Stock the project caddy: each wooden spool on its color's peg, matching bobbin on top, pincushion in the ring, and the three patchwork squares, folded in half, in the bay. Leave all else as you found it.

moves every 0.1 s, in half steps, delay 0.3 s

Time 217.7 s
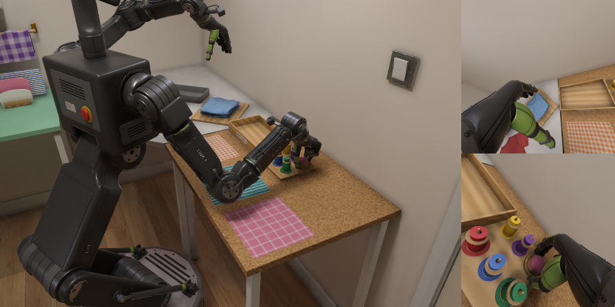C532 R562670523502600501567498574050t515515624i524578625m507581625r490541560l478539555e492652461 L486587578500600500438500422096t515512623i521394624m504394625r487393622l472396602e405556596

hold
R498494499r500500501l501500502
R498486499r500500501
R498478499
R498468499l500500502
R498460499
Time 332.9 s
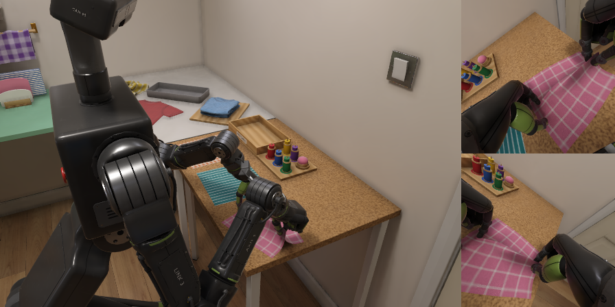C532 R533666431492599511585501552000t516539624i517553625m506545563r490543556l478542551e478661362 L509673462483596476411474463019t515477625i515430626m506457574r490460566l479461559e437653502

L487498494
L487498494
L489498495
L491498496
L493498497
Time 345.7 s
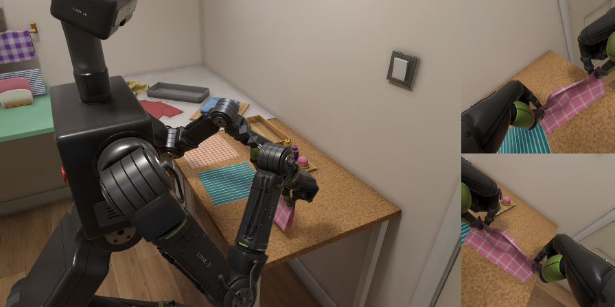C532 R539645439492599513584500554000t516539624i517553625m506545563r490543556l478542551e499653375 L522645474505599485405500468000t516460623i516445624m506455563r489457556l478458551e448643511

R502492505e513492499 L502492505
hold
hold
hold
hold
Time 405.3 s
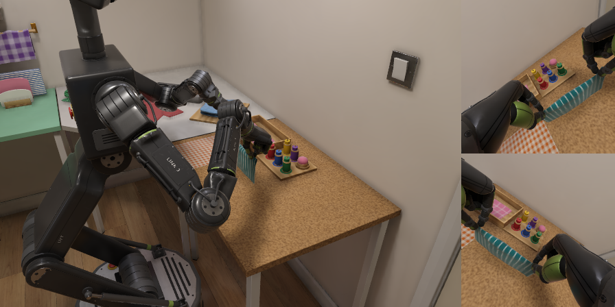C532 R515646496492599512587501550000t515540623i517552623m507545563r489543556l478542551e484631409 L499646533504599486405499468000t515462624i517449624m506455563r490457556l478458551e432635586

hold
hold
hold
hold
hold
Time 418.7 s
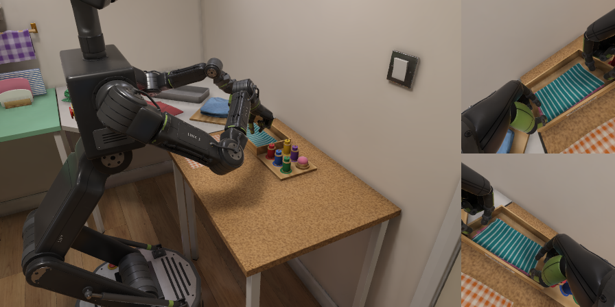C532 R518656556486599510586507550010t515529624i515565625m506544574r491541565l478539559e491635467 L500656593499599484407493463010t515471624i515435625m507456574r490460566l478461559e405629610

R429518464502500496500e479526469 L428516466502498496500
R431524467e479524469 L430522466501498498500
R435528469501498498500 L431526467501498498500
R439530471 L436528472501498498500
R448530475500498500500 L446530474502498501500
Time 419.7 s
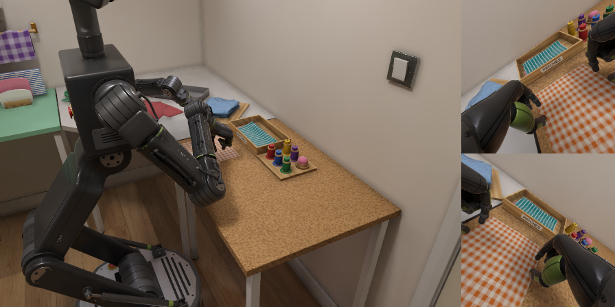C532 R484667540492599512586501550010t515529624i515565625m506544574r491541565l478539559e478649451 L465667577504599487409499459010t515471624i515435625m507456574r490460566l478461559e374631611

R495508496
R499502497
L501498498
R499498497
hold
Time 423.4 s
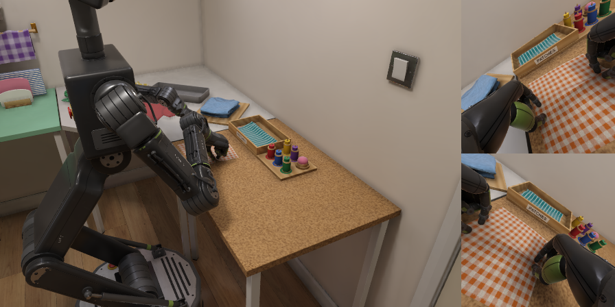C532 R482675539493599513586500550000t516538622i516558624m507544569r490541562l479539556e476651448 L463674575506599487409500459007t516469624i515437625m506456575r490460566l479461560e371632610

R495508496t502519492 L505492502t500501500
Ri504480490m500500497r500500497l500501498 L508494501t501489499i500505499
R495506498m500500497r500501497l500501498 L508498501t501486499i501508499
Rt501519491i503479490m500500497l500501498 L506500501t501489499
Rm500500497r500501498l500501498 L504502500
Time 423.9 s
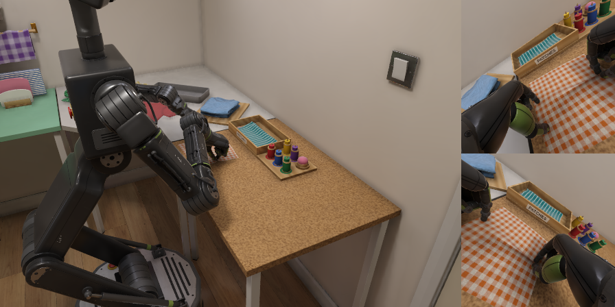C532 R482675539493599513587500550000t517542622i517555623m507544568r490541560l479540555e476651448 L463673575505599487409499459031t514486625i514425627m506456575r490460566l479461560e372632610

Rm500501498r499501498l500501498 L503502499i500502500
Rm500501498 Lt500499500
L501500498
Ri503478490
hold
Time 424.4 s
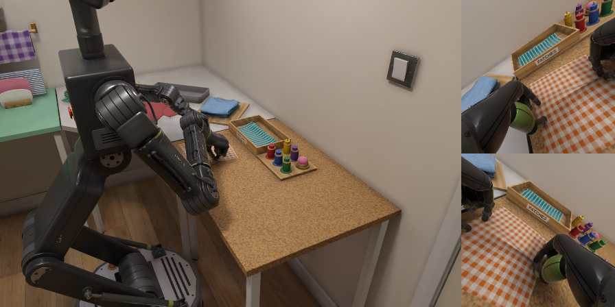C532 R482675539493599512587500550000t517542622i518555623m507545563r490543556l478542551e476651448 L464674576505599487409499459014t515473624i515433626m506457574r490460566l479461560e373633610

Rt501520491
hold
Rt502521491
Ri504478489 Lt500498500i500503500
L501500498t501496499i501506499l500500499
Ri504477489 L503502499499500502500t500499500i500503500l501500500
Rt502521490 L503506499t500495499i500507498m500500499l500500499
L501510498t500501500i500499500m501500500l500501500
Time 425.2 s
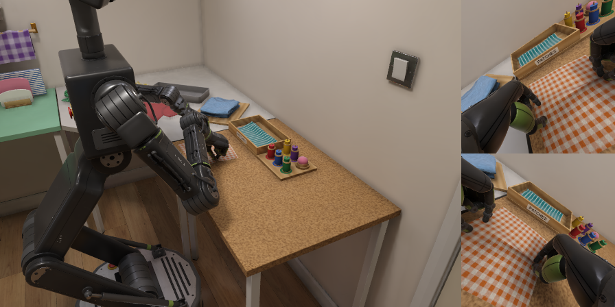C532 R482675539492599512586500550000t516542622i517555624m507545563r490543556l478542551e476651448 L464674576505599487409499459012t515472624i515434626m506457574r490460566l479461560e373633610

L499516497t500500501i500498500l500501500
L497518497t500501501l500500501
Li500499500
L497514497t501495499i501505499m499500498r500499499l500499499
L498512499t501491498i501510498m499500497r500500497l501500497
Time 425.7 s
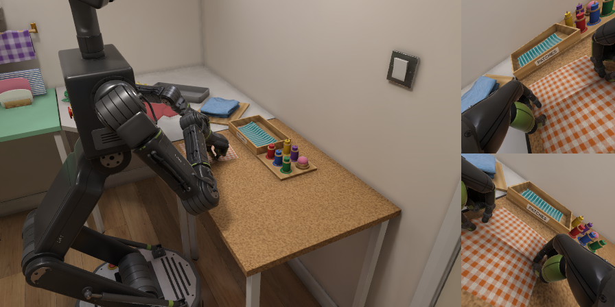C532 R481675539493599512587500550000t517542622i517555624m507545563r490543556l478542551e476651448 L465674576505599487409500459007t515469624i516438625m507457574r490460566l479462559e373633609

L498512499t501493498i501508498m500500497l501500497
Lt501495499i500503499m500500497r500500497l501499497
Lt501497500i500498501m500500497r500500497l501500497
L502510501t500499500i499496501m500500497r500500497l500500498
Lt501500500i499496501m500500497r500499498l500499498
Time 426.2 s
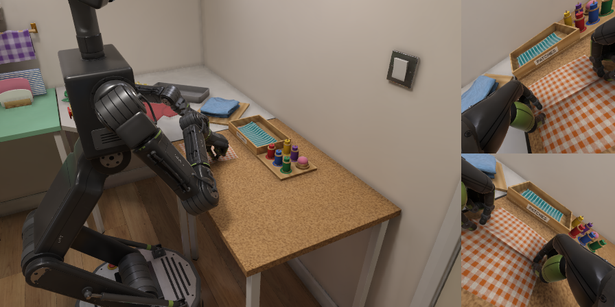C532 R481675539493599513586500550000t517542622i517555624m507545563r490543556l478542551e476651448 L465675576504599486409498459000t515466623i517446623m506457571r490460563l479461557e373633609

Lt500499500i499498501m500500499l500499500
L500508500t501492498i501506499r500499501
L500506500t502482494i503515494r499499500
Lt503474490i504523490m500499498r499499498l500500498
Lm500500497
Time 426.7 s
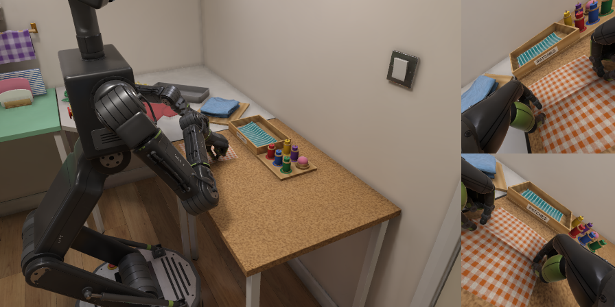C532 R481675539493599513586500550000t517542622i517555624m507545563r490543556l478542551e476651448 L465675576504599486409498459002t515467623i516443624m506456568r490459560l479460555e373633609

L500502500i503519491m500500497r500499497
Lt502477490i503520490m500500497l500499498
Li503521489m500499498r500499498
Lt503477490
Lr500499499
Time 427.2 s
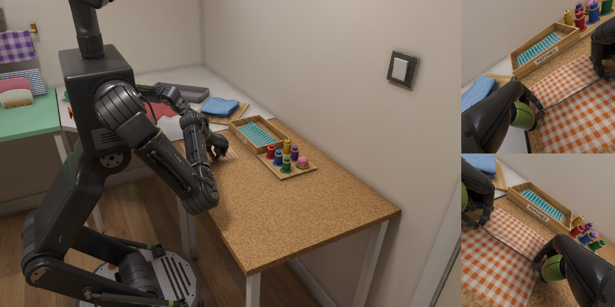C532 R481675539492599512586500550000t517542622i517555624m507545563r490543556l478542551e476651448 L465675576504599486409498459000t515462623i517447623m506456565r490458558l478459553e373633609

Lm500500499l500500499
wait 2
R499504497 L500498500
R499498497 L500494500
R499492497 L501486498
R499482497t502522490 L501480498
R498474499i504477488 L501474498
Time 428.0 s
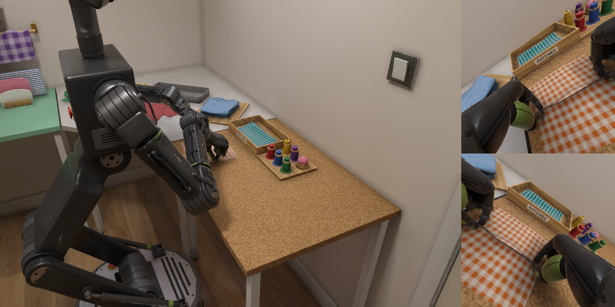C532 R481675539492599512586501550000t517542622i517555624m507545563r490543556l478542551e476651449 L465674576504599486409498459000t516461623i518447624m506455563r490457556l478458551e373633609

R500470500 L501468498
R503464499500498500500 L503464499501502498500t503477490
R504460500 L503460499501504498500
R504456502 L504456500500506500500
R507452503500498500500 L506454501500508500500i503522489
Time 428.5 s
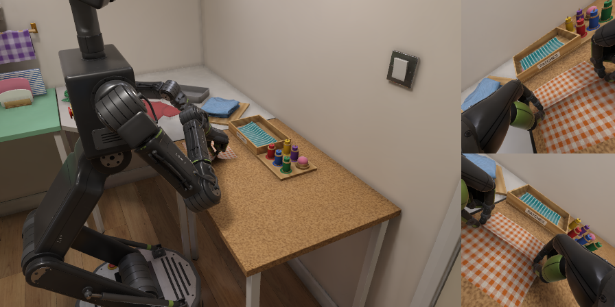C532 R482668539492599512586501551000t516542622i516554624m507545563r490543556l478542551e477650451 L465667576505599487408499460000t516461623i517447624m506455563r490457556l478458551e375631611

R512452503 L508452501501508498500
R514454504e523480521 L511452505501506498500t502477490
R517458505500498500500 L517458505500504500500i503523488
R525462509 L524462506t502476489
R528470510 L527470508
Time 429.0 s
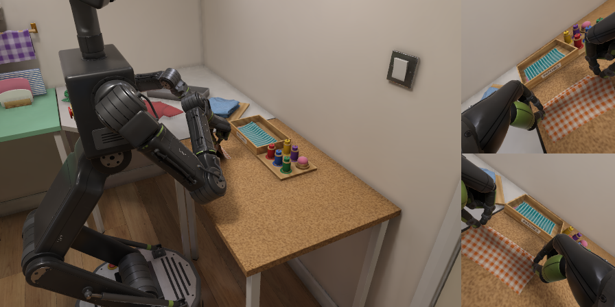C532 R484656541492599512586501552000t516542622i516554624m507545563r490543556l478542551e482646457 L467656577505599487406500465000t516461623i518447624m506455563r490457556l478458551e379627614

R528476510 L527474508
R525480509 L525478507
R523480508 L521480507
R519484506e516484503 L517484505
R516488503500498500500e521480498 L514488504
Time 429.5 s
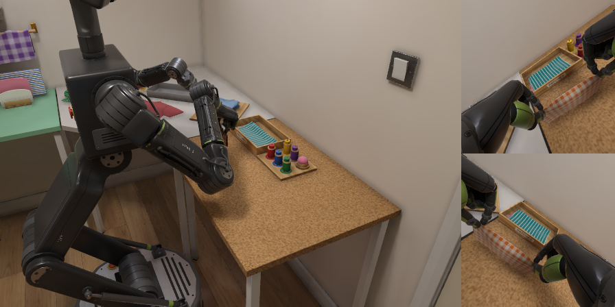C532 R491649544492599511585501553000t516542622i516554624m507545563r490543556l478542551e486642461 L474648580504599486406500466000t517461623i518447624m506455563r490457556l478458551e387627615

R511490500e519482496 L510490502
R506492501e514484498 L507492499
R504494500e510490498
L501496498
hold
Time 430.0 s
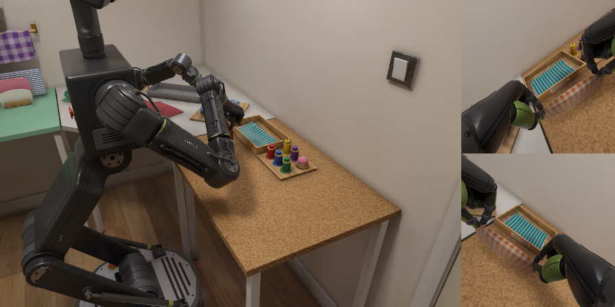C532 R495646546491599511585501553000t516542622i516554624m507545563r490543556l478542551e491637462 L478645581505599486406500466000t517461623i518447624m506455563r490457556l478458551e391626615

hold
hold
hold
hold
hold
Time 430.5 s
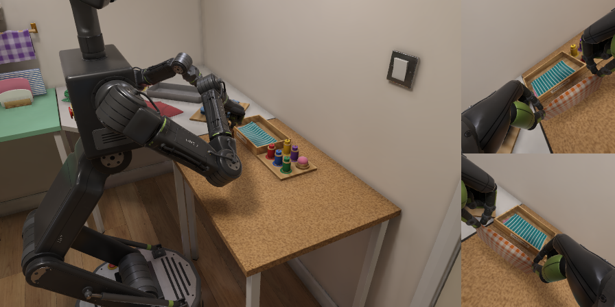C532 R496646546491599511585501553000t516542622i516554624m507545563r490543556l478542551e491636461 L478645582505599487406500466000t517460623i518446624m506455563r490457556l478458551e391626615

hold
hold
hold
hold
hold
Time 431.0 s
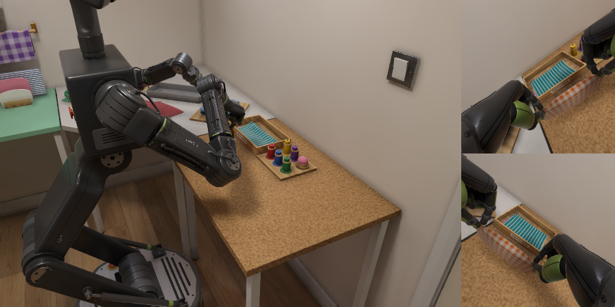C532 R496646546491599511585501553000t516542622i516554624m507545563r490543556l478542551e491636461 L478645581505599487406500466000t517460623i518446624m506455563r490457556l478458551e391626615

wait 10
R503498499 L503498499
R506498501 L508498501
R514498504503500499500 L514498504
R517498505 L517500505
R523498508 L521500507
R526498510 L526498510
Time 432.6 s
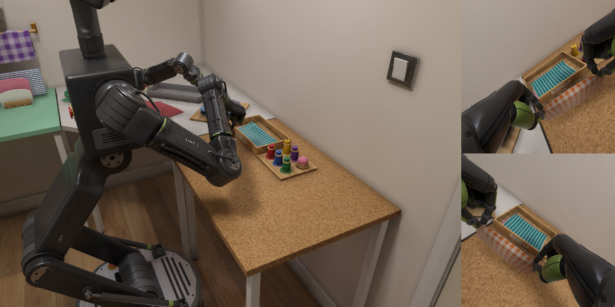C532 R497646546492599512585501553000t516542622i516554624m507545563r490543556l478542551e491636461 L480645582505599487406500466000t517460623i518446624m506455563r490457556l478458551e393626615

R530498511 L530498511499498497500
R534498513503502499500 L533502515
R539502515 L538504517500500500500
R541508516 L541506516
R543512517500500500500 L543512517
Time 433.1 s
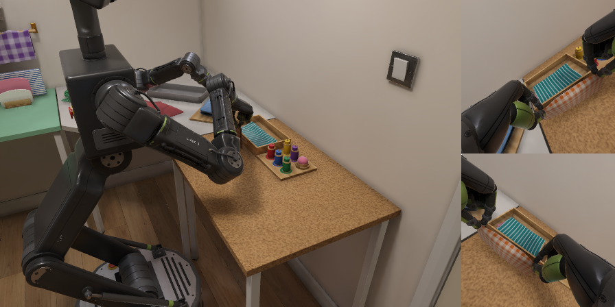C532 R505646550492599512585500553000t516542622i516554624m507545563r490543556l478542551e493634463 L488646586505599486406500465000t517460623i518446624m506455563r490457556l478458551e397627613

R542512519499500502500 L542516519499500502500
R542514519 L542516519
R542518519501500503500 L540516518
R541520516 L540518518500500500500
R540518518500500500500 L540520518499500502500
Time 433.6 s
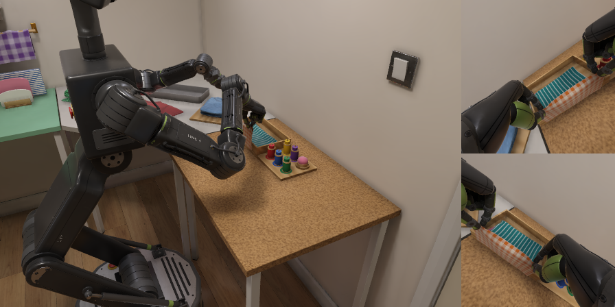C532 R517650556491599512585502553000t516542622i516554624m507545563r490543556l478542551e494632466 L500650592504599485406498466000t517460623i518447624m506455563r490457556l478458551e406627611

R540518518500500500500 L540518518
R542518519499500502500 L541518516501500503500
R540516518 L541516516
R539514515 L538514517
R536516514500500500500 L535514515500500500500
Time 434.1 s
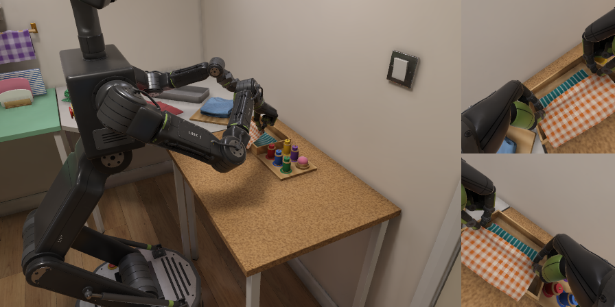C532 R529655561489599511585504553000t516542622i516554624m507545563r490543556l478542551e494629471 L511655597502599484406496466000t517460623i518447624m506455563r490457556l478458551e414627607

R531516514499500502500 L530516511499500502500
R524516511 L524518511
R519516506 L520518509
R515514505500502500500 L515516507500500500500
R511512505 L512512503
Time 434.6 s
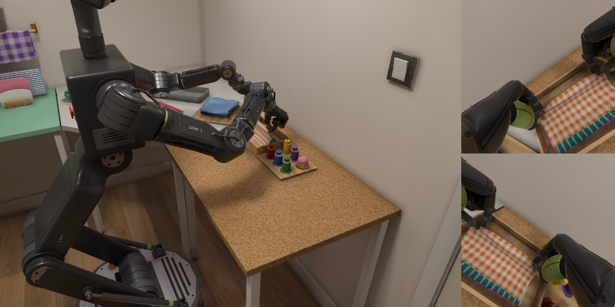C532 R538661566487599510585506553000t516542622i516554624m507545563r490543556l478542551e494625478 L521660602500599483406494466000t517460623i518447624m506455563r490457556l478458551e423626603

R507510503500500500500 L508508501500498500500
R506508501 L506504501
hold
hold
hold
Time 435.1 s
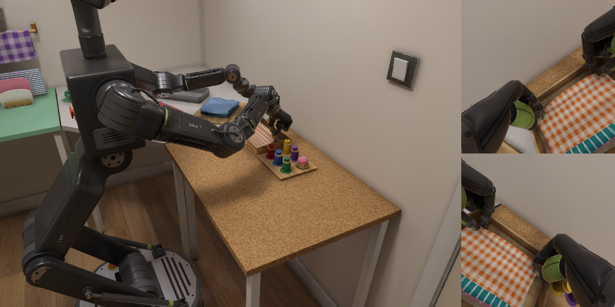C532 R541664567486599510585506553000t516542622i516554624m507545563r490543556l478542551e493624481 L524664603500599483406494465000t517460623i518447624m506455563r490457556l478458551e426625601

hold
hold
R497498497 L496498498
hold
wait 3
Rt502519491i504479490m500500501r500500501 Lt501479491i503521490m500500501l500500501
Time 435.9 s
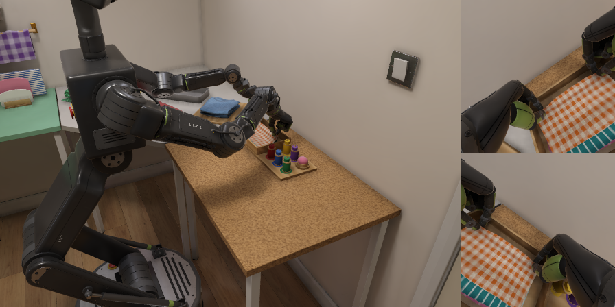C532 R541664567487599510585506553000t516542622i516554624m507545563r490543556l478542551e493624480 L524664604500599483406494465000t517461623i517447624m506455563r490457556l478458551e425626601

Rt501508497i502490496m500500502r501498503l501498503 Lt500491496i501509496m500500504r500502504l501500503
Rt499494501i499504500m500499506r500498505l501498506 Lt499504500i499495500m500501509r500504506l501502507
Rt499489502i499509501m499499510r500498508l501498507 Lt498509501i498490501m500501507r500502505l501502504
Rt498487502i498510501l500499505 Lt498511502i498489502r500500503
Rt499491501i499507501r500500504l500499503 Lt499508502m500500502r500500502l500500502
Rt500497500i499502500m500500502r500500502 Lt500502501i500498501m500500502r500500502
Lm500500502r500500502
Ri500499500r500500501 Li500501500m500500502r500500502l500500502
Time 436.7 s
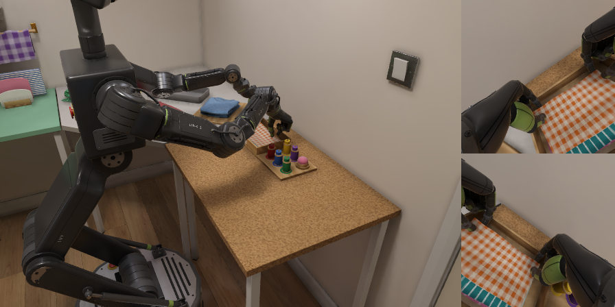C532 R541664567487599510585506553009t514530624i515564625m506544573r490540565l478539559e493624480 L524664604500599483406494465009t515470624i515436626m507456571r490460562l478460556e425626601

Rt500501500 Lr500500502
R499496497 Lr500500502
R499494497 L499494497
R499490497 L499490497
R499486497 L498486499
R497480497 L496480498499500502500
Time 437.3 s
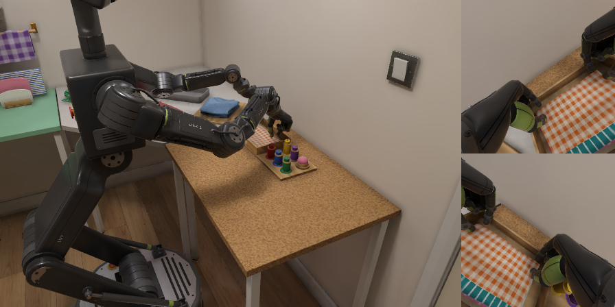C532 R541664567487599510585506553008t515530624i515563625m506544574r490540566l478539559e493624480 L524664604500599483406494465008t515470625i515436626m507456574r490460566l478460559e425626601

R497472497e510486498 L497472497l501501500
R494462495 L494464495e502484510
R489456491 L488456492e496482514
R483454490 L484452491
R483454490 L483454490
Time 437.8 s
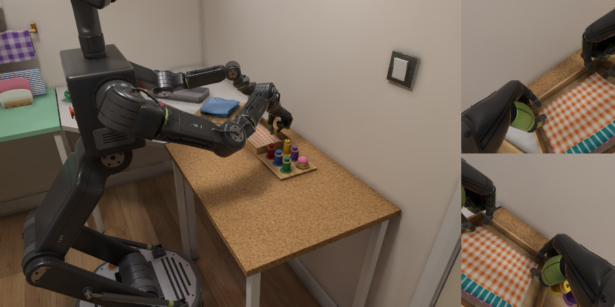C532 R541659567487599510585506553008t515530624i515563625m506544574r490540566l478539559e495622479 L524660603499598483406493465008t515470625i515436626m507456574r490460566l479461560e426623603

R483460490 L483460490
R484468491 L484468491
R488480492 L488478492
R494490495
L497496497
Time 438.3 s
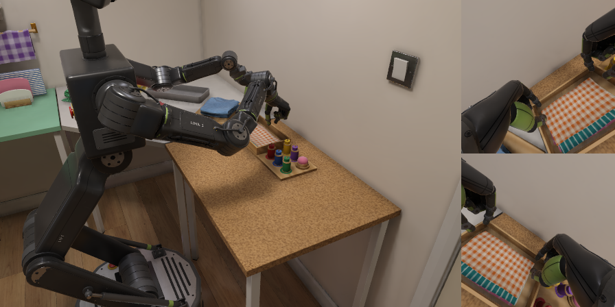C532 R537648565487599510585506553008t515530624i515563625m506544574r490540566l478539559e497620477 L519649602499599483406493465008t515470625i515436626m507456574r490460566l479461559e423620606

hold
hold
R492496492t500487500i499513500 L494496495t500510500i500490500
R489494486t500475500i499525500 L485494493501500498500t500522500i500478500
R483494479t500466500i499534500 L478492490t500533500i500467500
R479490473i500525500 L472492490t500528499i500473499
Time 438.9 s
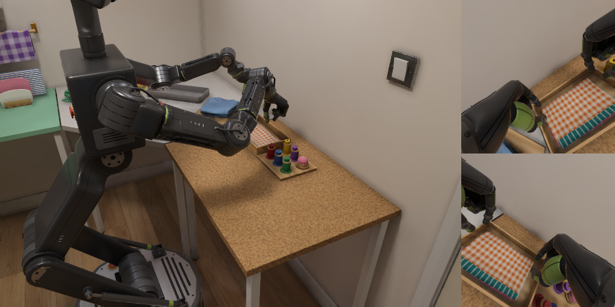C532 R536647565487599510585506553008t515530624i515563625m506544574r490540566l478539559e497621476 L518647601499598483406493465008t515470625i515436626m507456574r490460566l479461559e423620606

R473490466 L464490486501500498500t500517499
R469488462503500499500 L457488483
R464486458 L452486481501502498500
R460486452501500498500 L446484478
R457486448 L442486478501500498500
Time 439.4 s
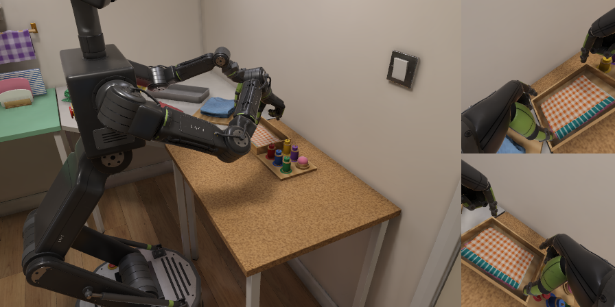C532 R530645558487599510585506553062t515495624i515600625m506544574r490540566l478539559e497625469 L511645598501599483406495465062t515505624i515401625m507456574r490460566l479461559e416622609

R456484447501500498500 L442484478
R454484447 L440484478503500499500
R456486447e501508459 L442484478
R457486448500500500500 L442486478501500498500
R458486451501500498500 L444486477e456490515
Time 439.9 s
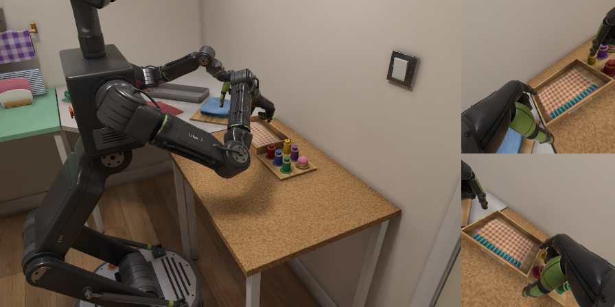C532 R519641545490599512585502553062t515494624i515600626m506544574r490540566l478539559e497630457 L496642593503599485406497466063t515506624i515400625m507456574r490460566l479461559e403624614

R461486454 L450486480501502498500
R467488461 L457488483
R473490466500498500500 L464490486500500500500
R477492472 L470492489500500500500
R481494478498500499500 L478492490
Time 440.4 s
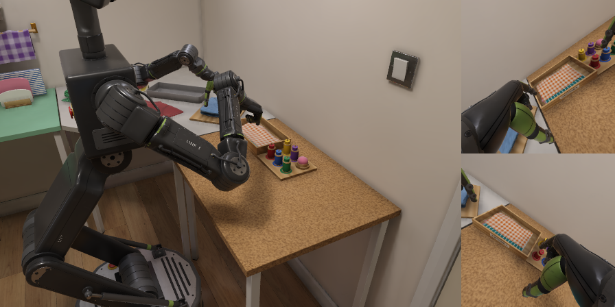C532 R508638532491599513585501552062t515494624i515600626m506544574r490540566l478539559e496632448 L481639587505599486406500466063t515506624i515400625m507456574r490460566l479461559e392622617

R487494485 L484494493501500498500
R495496491500500500500 L489496495
hold
R499498497
L501498498
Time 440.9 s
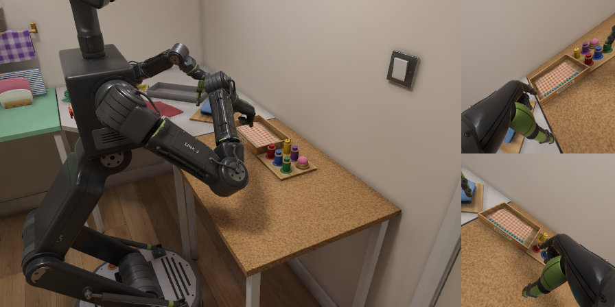C532 R503637527492599512585501553062t515494624i515600626m506544574r490540566l478539559e495633444 L475637585506599487406501466063t515506624i515400625m507456574r490460566l479461559e388621618

hold
hold
hold
hold
hold
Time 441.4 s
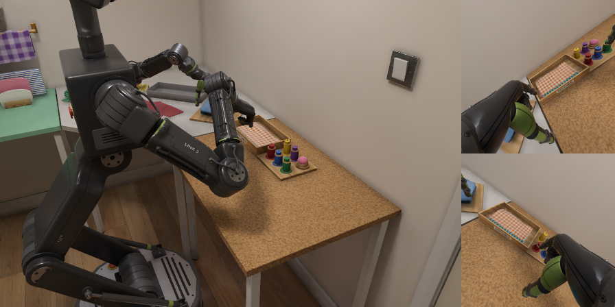C532 R503637526491599513585501553062t515494624i515600626m506544574r490540566l478539559e495633444 L475637585506599486406501466063t515506624i515400625m507456574r490460566l479461559e388621618

hold
hold
hold
hold
hold
